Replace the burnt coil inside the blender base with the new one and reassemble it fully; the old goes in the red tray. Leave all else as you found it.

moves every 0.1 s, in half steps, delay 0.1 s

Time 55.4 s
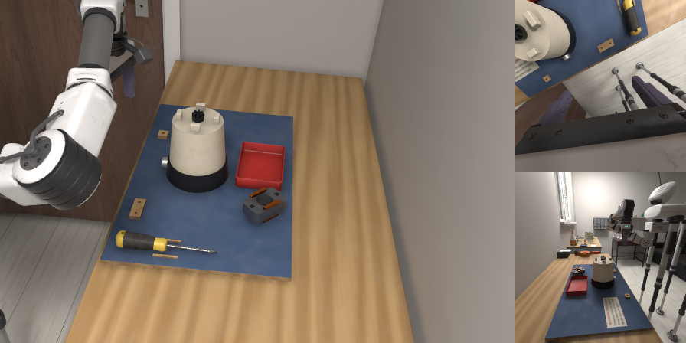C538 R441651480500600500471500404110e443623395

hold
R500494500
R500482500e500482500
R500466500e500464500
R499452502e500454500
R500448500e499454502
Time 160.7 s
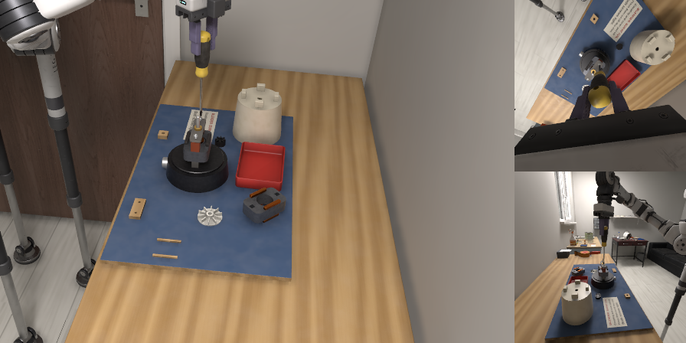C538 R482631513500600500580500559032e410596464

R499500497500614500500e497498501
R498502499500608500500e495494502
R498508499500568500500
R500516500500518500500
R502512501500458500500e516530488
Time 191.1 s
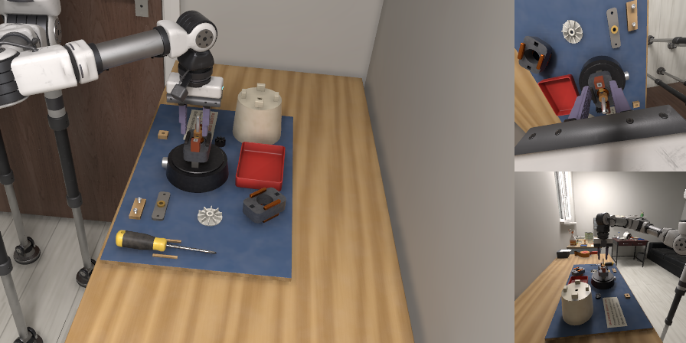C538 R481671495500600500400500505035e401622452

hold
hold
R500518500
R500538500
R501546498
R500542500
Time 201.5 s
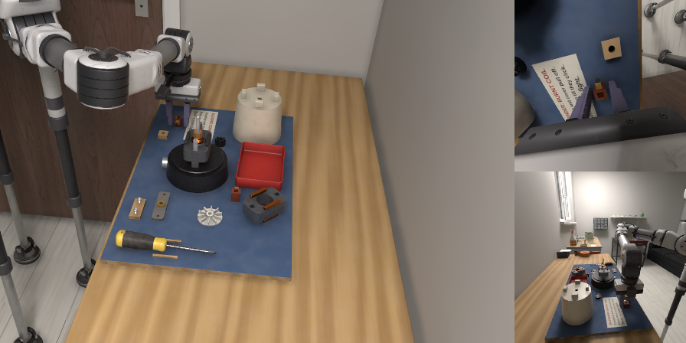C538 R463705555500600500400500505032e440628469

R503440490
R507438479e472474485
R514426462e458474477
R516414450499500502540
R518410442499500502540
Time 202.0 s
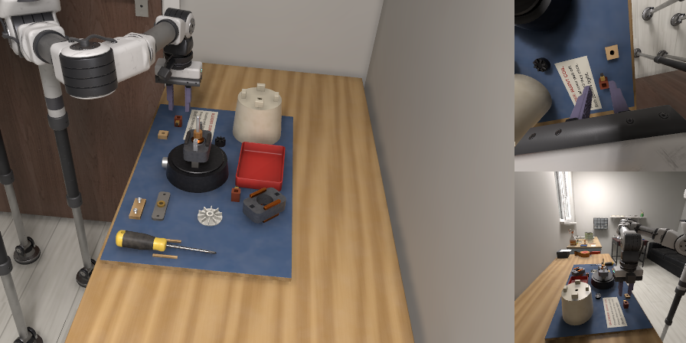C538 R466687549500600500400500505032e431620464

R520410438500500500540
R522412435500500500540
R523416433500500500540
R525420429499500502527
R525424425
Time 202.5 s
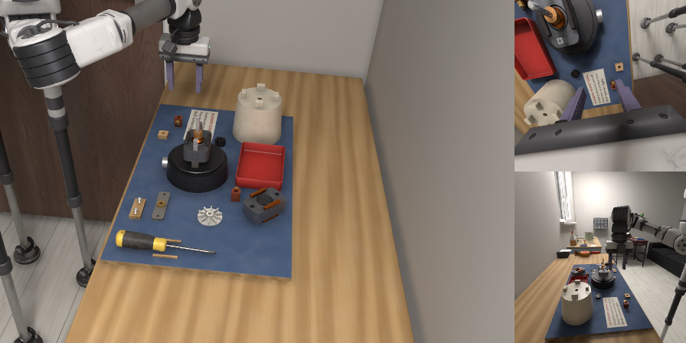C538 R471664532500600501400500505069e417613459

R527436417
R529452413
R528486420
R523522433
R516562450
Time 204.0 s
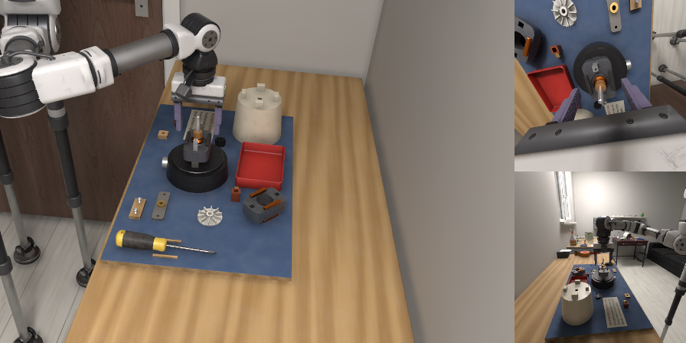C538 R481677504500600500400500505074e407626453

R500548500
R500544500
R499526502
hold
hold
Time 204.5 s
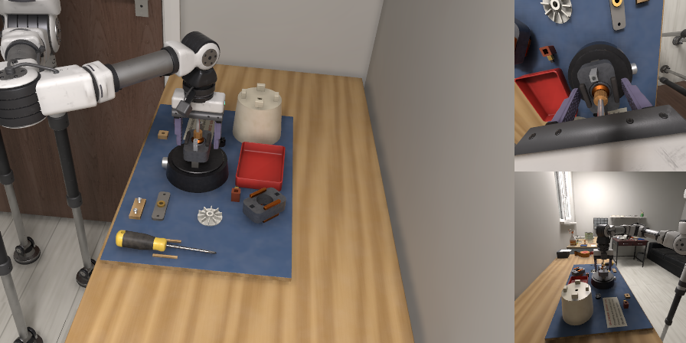C538 R481685504500600500400500505074e407630452

R500500500500500500460
R500502500500500500460
R500502500500500500460
hold
R498498499500500500460
R498498499500500500460
R500498500500500500490
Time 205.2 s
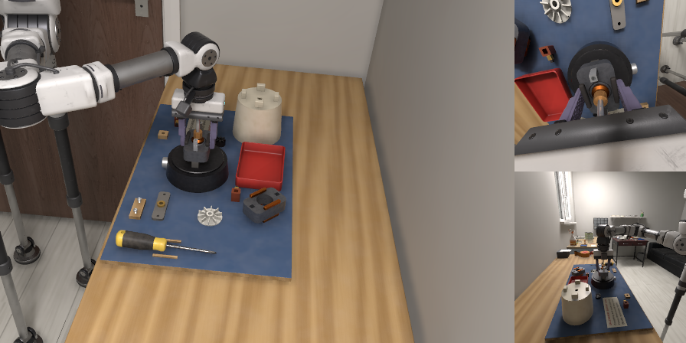C538 R481686504500600500400500505056e407630452

R500498500500500500490
R500498500500500500490
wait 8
R500480500
R500460500
R500434500
R501412498e502466505
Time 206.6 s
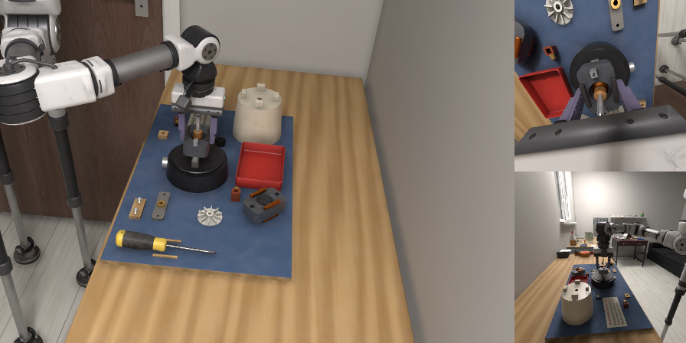C538 R481678504500600500400500505056e407627453

R501400498
R503402499
R511422504
R526446507
R556476510
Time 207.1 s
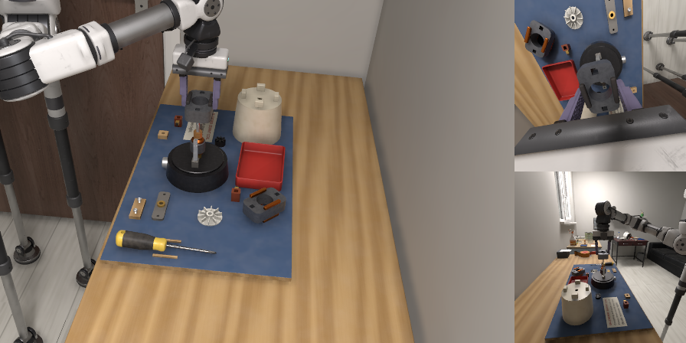C538 R485656505500600500400500505056e410617456

R582500513500502500500
R594524515
R594542515499502497500
R588558514499502497500
R580570512
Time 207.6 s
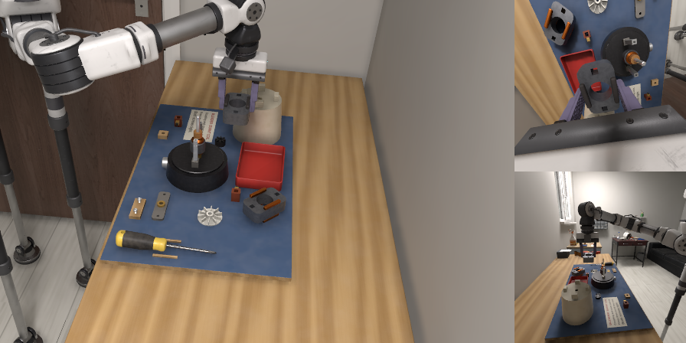C538 R507665509500600500400500507056e430620464

R568582512
R554590509498502499500
R534586505
R517574502
R506544501
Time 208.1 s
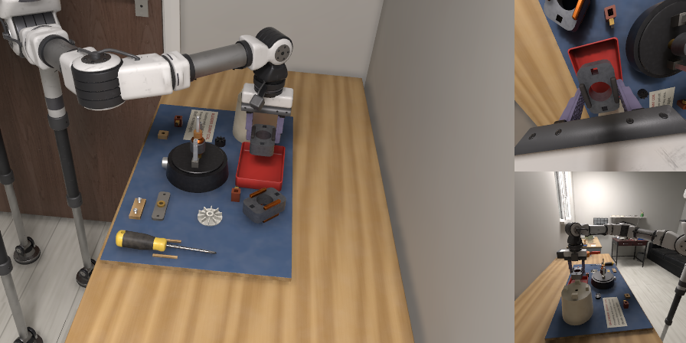C538 R519687511500600500400500508056e440630468

R500514500
hold
hold
R498514499
R497530501
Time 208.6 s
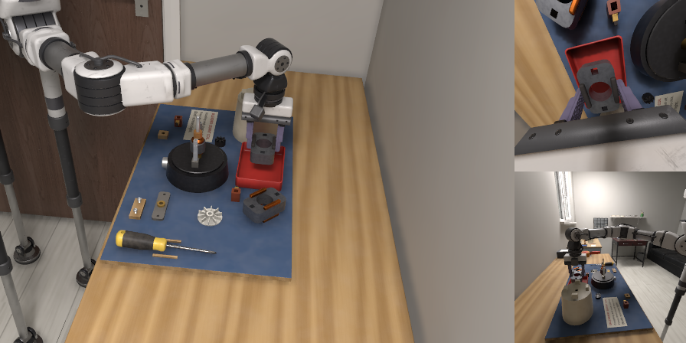C538 R519692511500600500400500508056e440632468

R497536501500502500500
R497532501
R498526499
R500522500500500500513
R500510500
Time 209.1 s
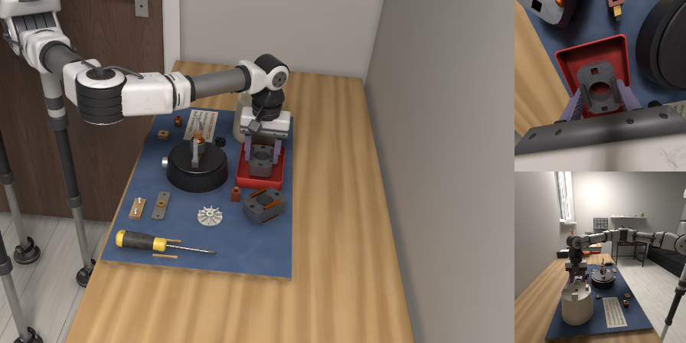C538 R519700511500600500400500509056e440636468

hold
hold
hold
hold
R500502500
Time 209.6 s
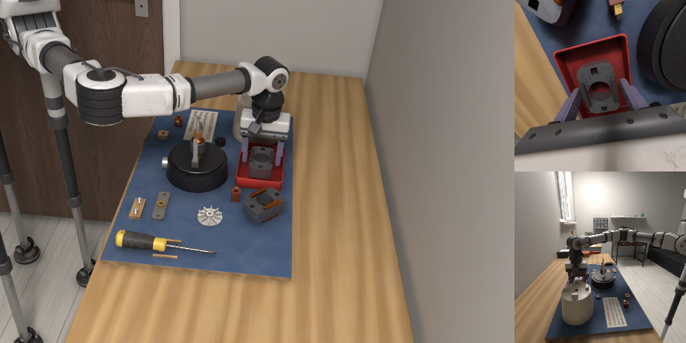C538 R519700511500600500400500509069e440637468

hold
hold
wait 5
R500478500
R501458498
R500454491500506500500
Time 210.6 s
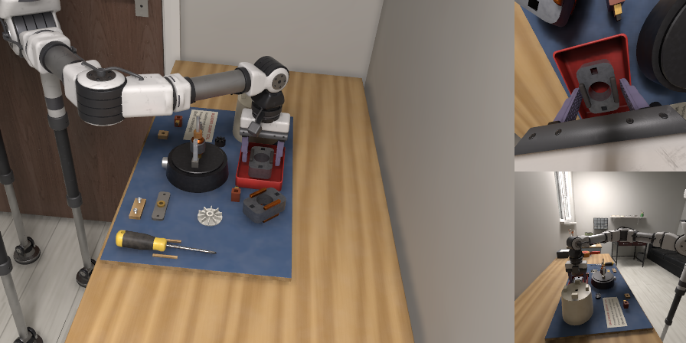C538 R519695511500600500400500509069e439634468

R500466479500516500500
R501476453500532500500
R502482426500544500506
R503488406500554500500
R505494400500558500500
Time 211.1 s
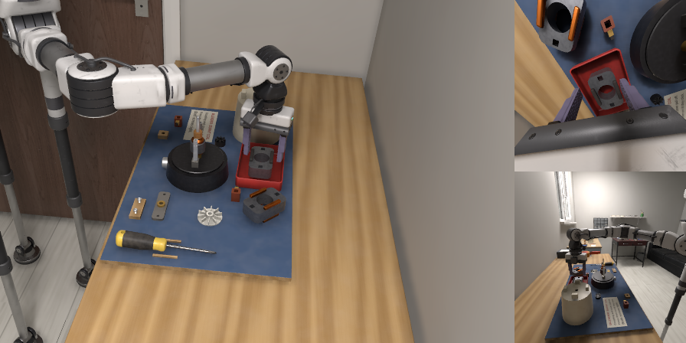C538 R520689496500600500408500540070e435631465

R503498399500558500500
R502502405500554500500
R501506423498544499500
R502510446498532499500
R501508473500518500500
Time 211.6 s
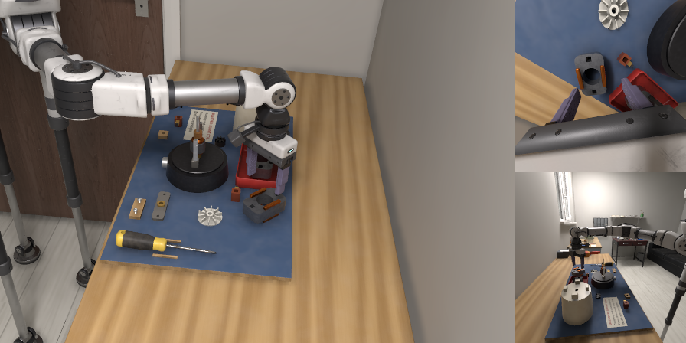C538 R521690474500600500434500575075e431631462

R500504491
hold
hold
R501520503498498499500
R503540504
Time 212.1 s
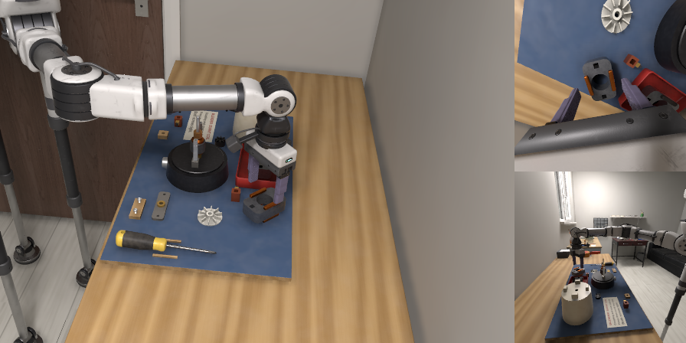C538 R521691473500600500436500577075e431632462

R503548504500498500500
R502542501
R500526500
hold
R500500500
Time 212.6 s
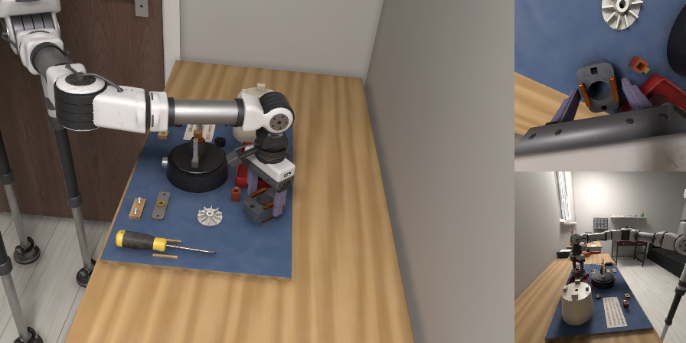C538 R521700474500600500435500576075e431636462

R500500500500500500460
R500500500500500500460
R500500500500500500460
hold
R500500500500500500460
R500500500500500500460
R500500500500500500490
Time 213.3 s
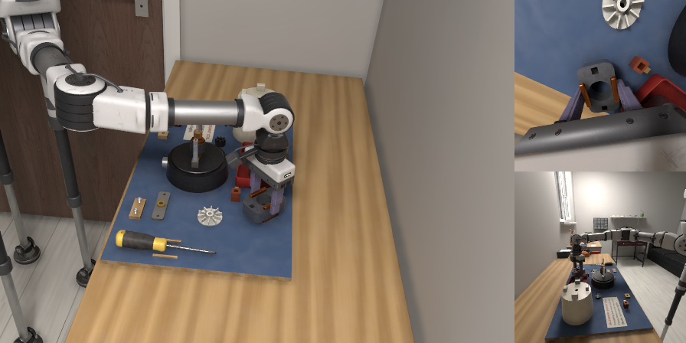C538 R521700474500600500435500576056e431636462

R500500500500500500490
R500500500500500500490
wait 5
R495464504500488500500
R488428509500478500500
R479400518500470500500e479454493
R464392528500466500500e474456490
R454398539500466500500e466456488
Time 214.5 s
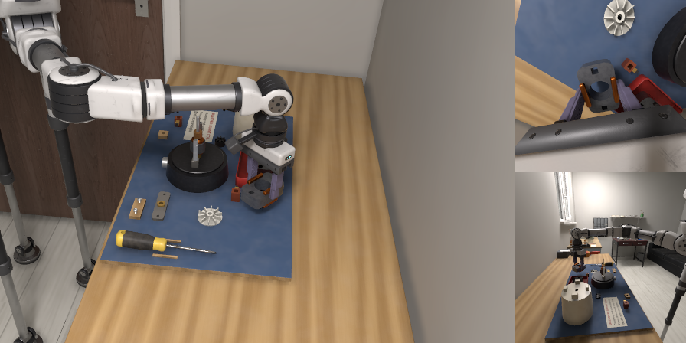C538 R518686476500600500423500564056e427628461

R445406543500466500500e461456488
R436416550500464500500e458458489
R432424554502464501500
R430432557502464501500
R426438560500466500500
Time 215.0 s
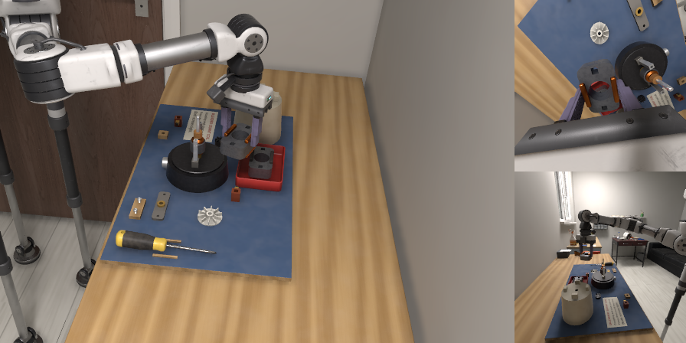C538 R501664489501600500407501536056e416618457

R420448563500466500500
R421462562501466503500
R436486550501472503500
R457506536502480501500
R479508518502490501500
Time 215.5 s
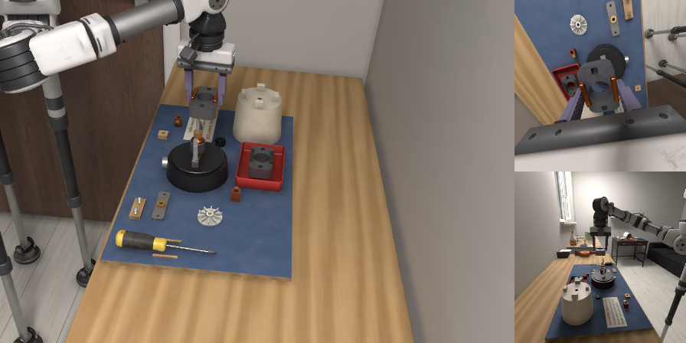C538 R483655503500600499400500508056e408616455

R492502507
hold
hold
R500518500
R500538500
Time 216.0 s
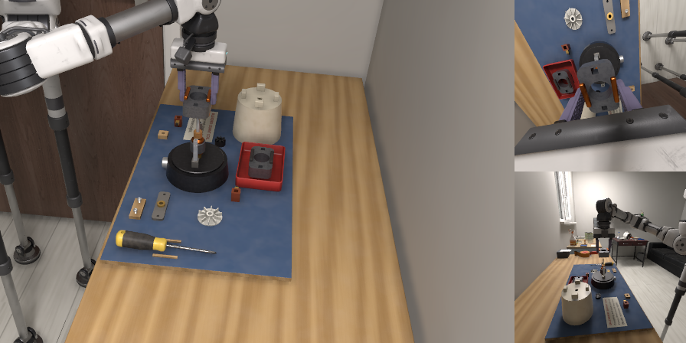C538 R481657504500600500400500505056e407617455

R500548500
R500546500
R500536500
R500524500
R500518500
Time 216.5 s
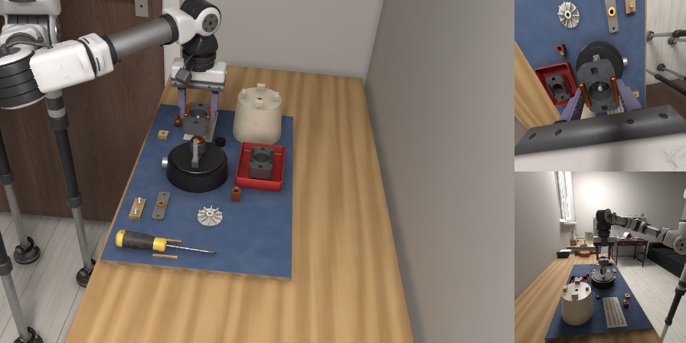C538 R481669504500600500400500505056e407623453

R500516500
R500510500
hold
hold
hold
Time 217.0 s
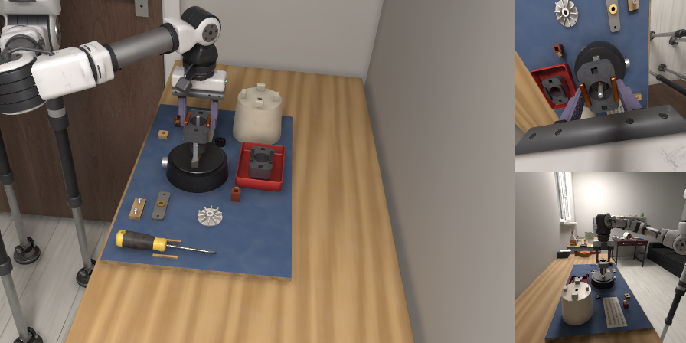C538 R481672504500600500400500505056e407624453

R500516500
R498536499
R498548499
R500546500
R499538502
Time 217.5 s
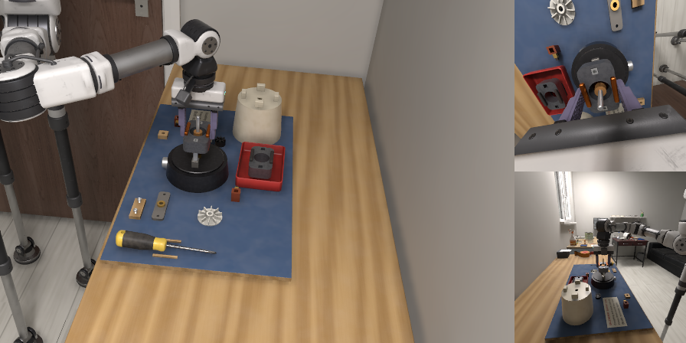C538 R481682504500600500400500505056e407629452

R499528502
R500514500
hold
hold
R498500499
R498500499500498500513
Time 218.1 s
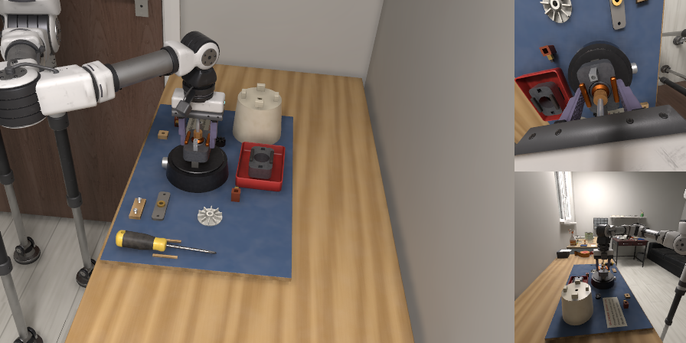C538 R481685504500600500400500505056e407630452

hold
R500500500500500500500
hold
hold
hold
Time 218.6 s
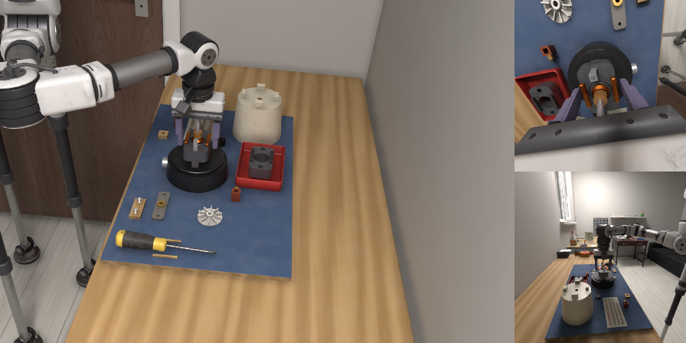C538 R481685504500600500400500505069e407630452

R500494500
R500470500
R500442500
R500418500
R500404500
R505396496
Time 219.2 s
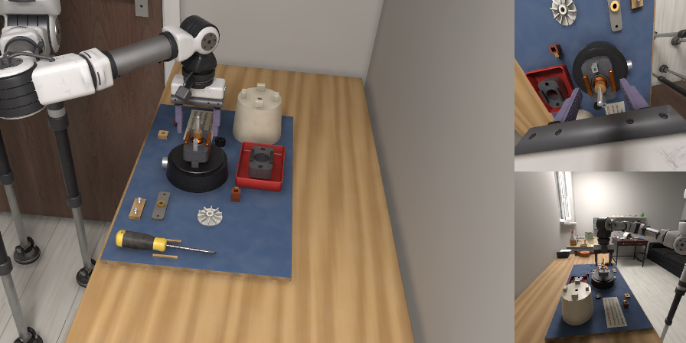C538 R481672504500600500400500505069e407622453

R511394492500500500466
R520414484
R531444473
R541494463
R546536457e513494505
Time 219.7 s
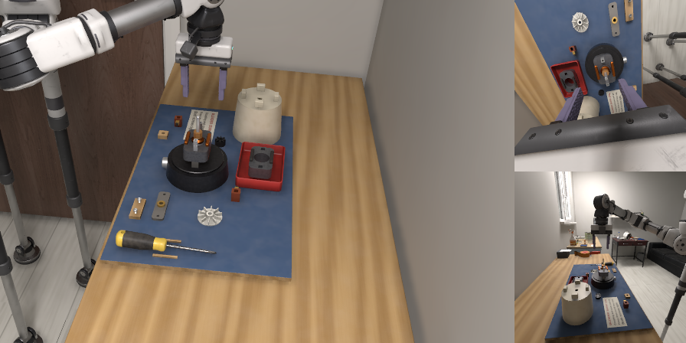C538 R486650500500600500400500505051e410614456

R547570455e512506502
R546586457
R542600461
R538604464
R534606466
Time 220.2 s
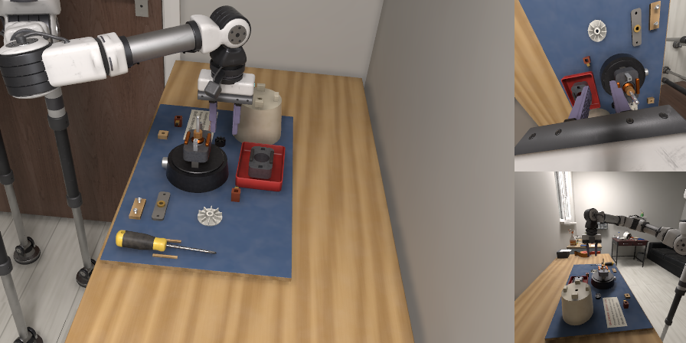C538 R498671489500600500400500505035e415622456

R531604472
R525592479
R517574486
R507542492498500499500
R501514498
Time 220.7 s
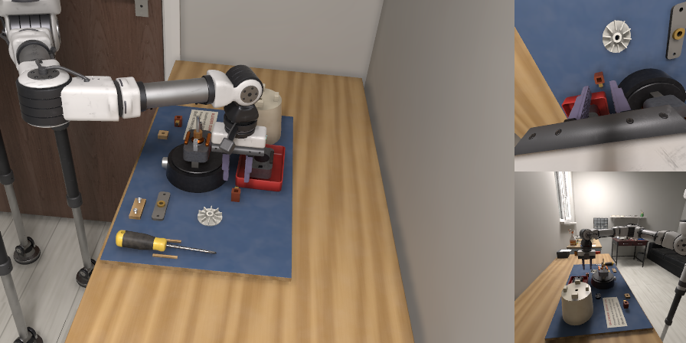C538 R505695483500600500400500505035e419633456

hold
hold
R500518500
R500538500500502500500
R500546500
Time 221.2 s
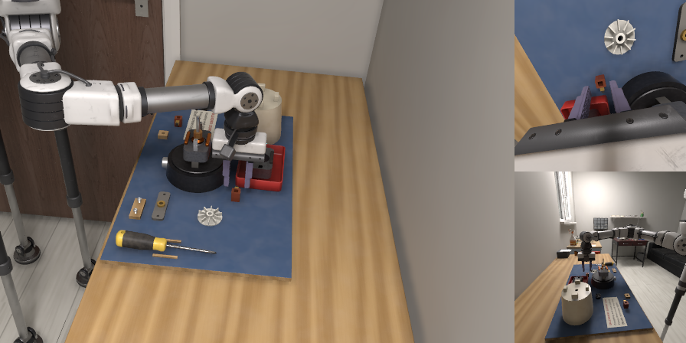C538 R505698483500600500400500505035e419635456

R498542499
R499526502
hold
R500500500
R500500500500500500465
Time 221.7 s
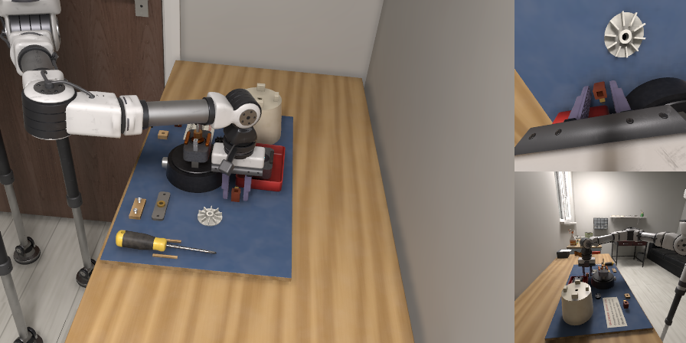C538 R505705483500600500400500506035e419638456

hold
R500500500
hold
hold
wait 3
R500464500
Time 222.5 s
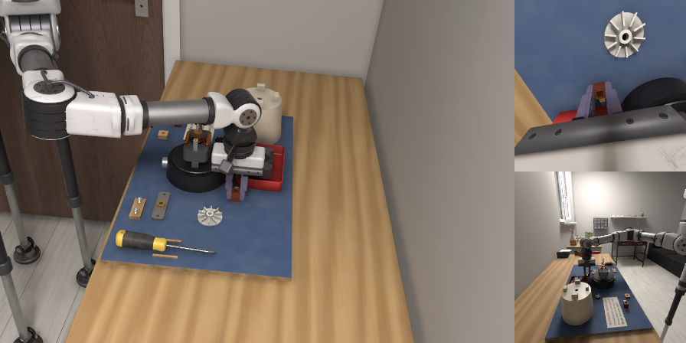C538 R505705483500600500400500506019e419638456

R498426499
R495404502
R493400505
R490400506
R485400507
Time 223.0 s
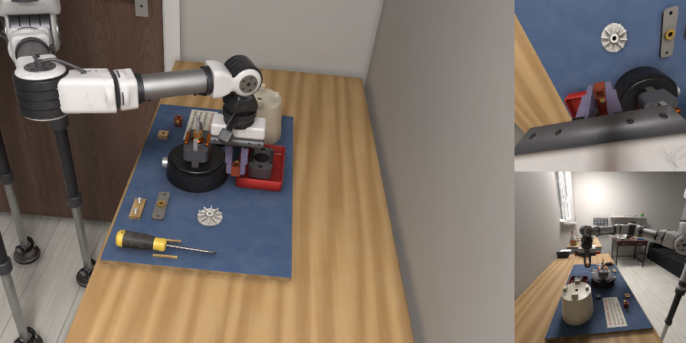C538 R504682484501600500400501506019e417625456

R474404513
R464414519
R453438524
R443468528
R436506533
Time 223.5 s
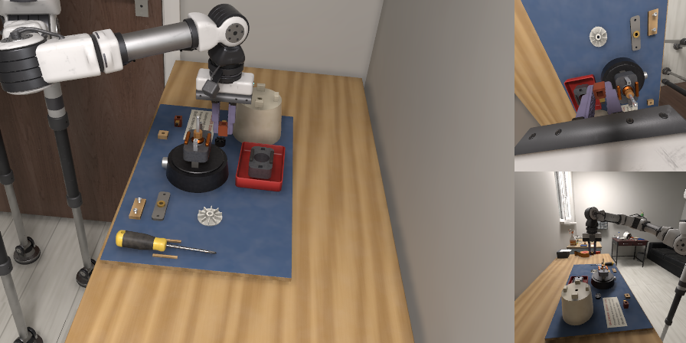C538 R491663490501600499400501506019e409615456

R435534535502498501500
R445546529e467530484
R464542519e479526488
R484526509
R494510503
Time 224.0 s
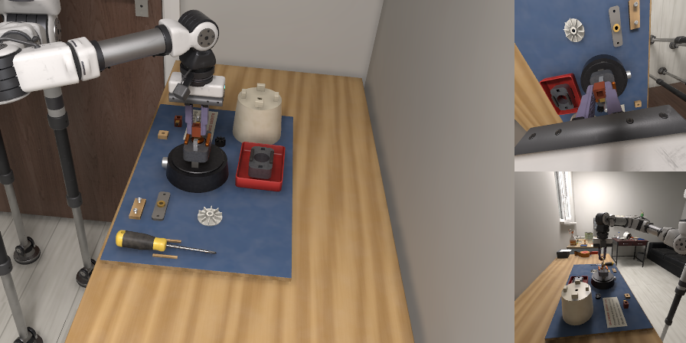C538 R481672496500600500400500505019e401620452

hold
hold
R500508500
R500516500
R502522501
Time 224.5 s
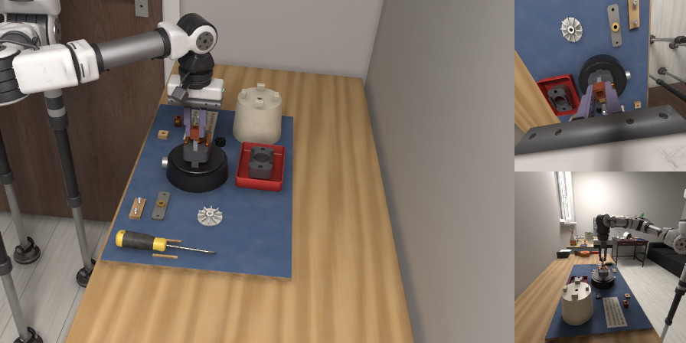C538 R480674496500600500400500505019e401621452

R502522501
R500514500
hold
hold
R500520500
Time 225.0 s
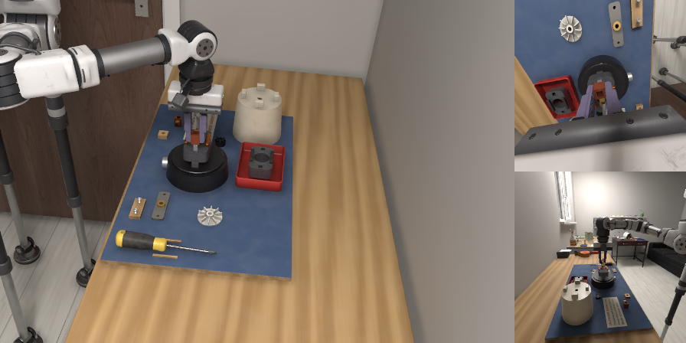C538 R481676496501600500400501505019e401622452

R500536500
R500540500
R500534500
R500522500
hold
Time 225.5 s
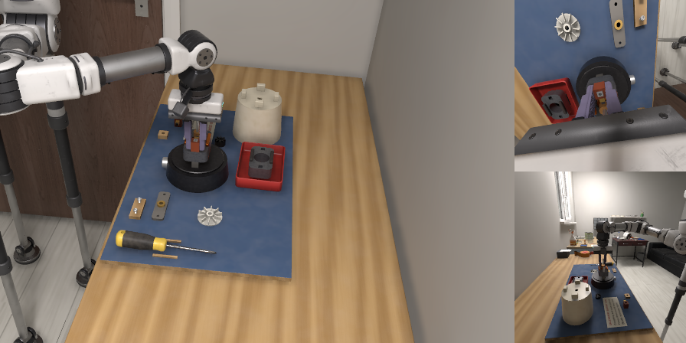C538 R481681496501600500400501505019e402624452

hold
R500510500
R500502500500500500513
R500500500
hold
hold
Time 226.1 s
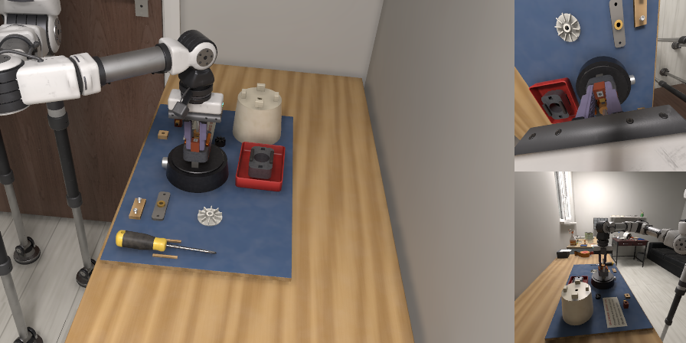C538 R481681496500600500400500505024e401624452

hold
hold
R500494500
R500472500
R499444502
R497418510
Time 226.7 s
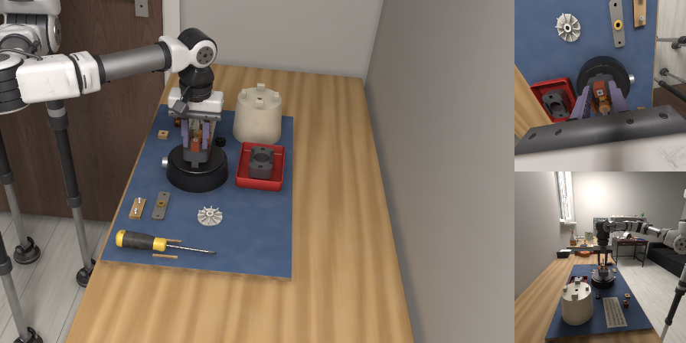C538 R481677496501600500400501505032e401621452

R493406521502500501504
R489422542
R484452562
R480488582
R476516594
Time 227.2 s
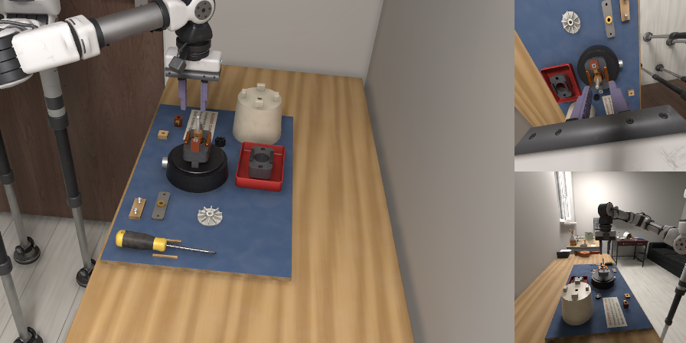C538 R478659506500600500400500505036e404612455

R473538595
R475552591
R477560588500500500500
R476564585
R478568582
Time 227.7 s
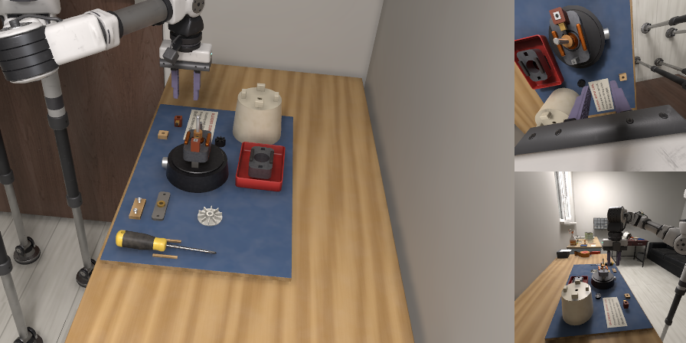C538 R471671531500600500400500505036e417612460

R479570580
R478574577
R479574573
R483564559
R489552544
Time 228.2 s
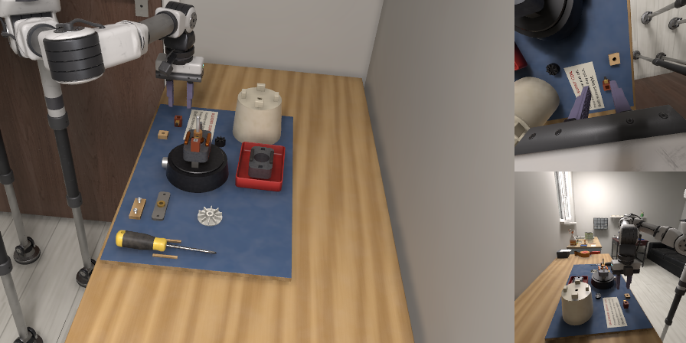C538 R464692552500600500400500505036e435617468

R494530524
hold
hold
hold
R498520499
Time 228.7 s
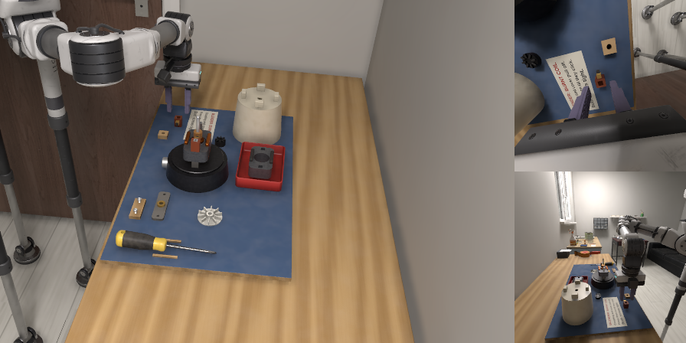C538 R463696555500600500400500505036e438618470

R498538499
R498546499
R500542500
R500526500
hold
